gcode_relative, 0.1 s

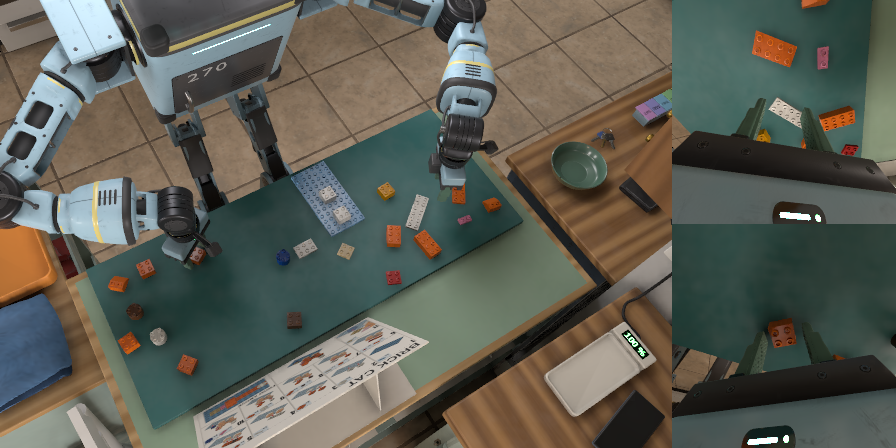R 379 -246 836, -1 1 -100, 59 -81 -1, 49. L 532 320 894, -1 0 -100, 87 -50 -1, 49. Base. Camera 981 -294 2019, -38 27 -88, 51 86 4

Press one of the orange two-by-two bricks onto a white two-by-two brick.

T1 G91 G1 X-0.4 Y0.2 Z-0.2 A0.0 B0.0 C-0.3 S49.3
